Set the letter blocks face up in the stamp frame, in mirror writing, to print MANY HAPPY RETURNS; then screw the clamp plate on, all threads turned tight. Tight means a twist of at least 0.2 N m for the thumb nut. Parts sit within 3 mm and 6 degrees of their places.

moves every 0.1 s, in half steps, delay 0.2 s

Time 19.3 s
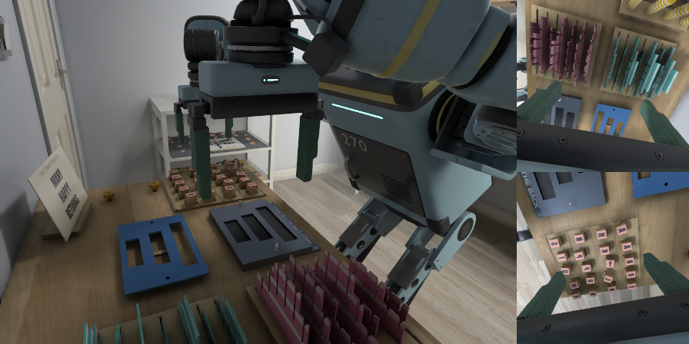C522 R470562447500600500412500452102e478504524 L502541336500600500409500459110e574513334

R493528512500464500460
R494528511500464500467
R494528511500464500500
R491528513500464500500
R491528513500464500500
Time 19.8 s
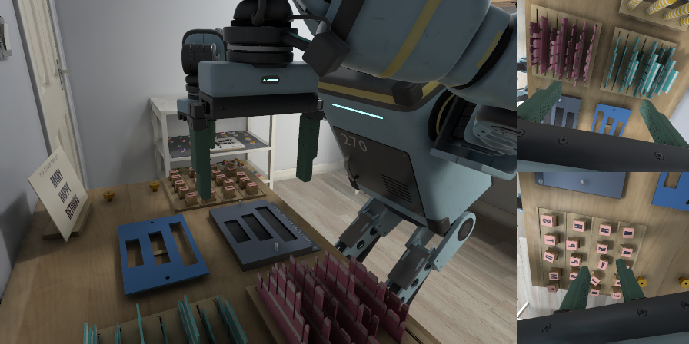C522 R468570451500600500437500423033e475511528 L502541336500600500409500459110e574513334

R493528512500464500500
R493528512500464500500e498514510
R493528512500464500500e499512512
R493528512500464500500e498514510
R493528512500464500500e498516510
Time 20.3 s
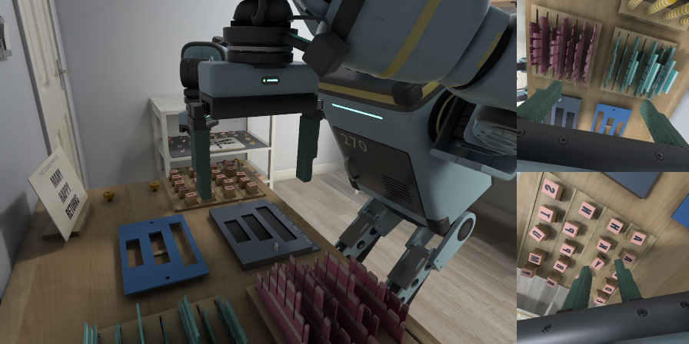C522 R465578455500600500466500406033e474516531 L502541336500600500409500459110e574513334

R493528514500464500500e498518510
R493528514499464498500e499516512
R493526512500464500500
R493528512500464500500
R493528512500464500500
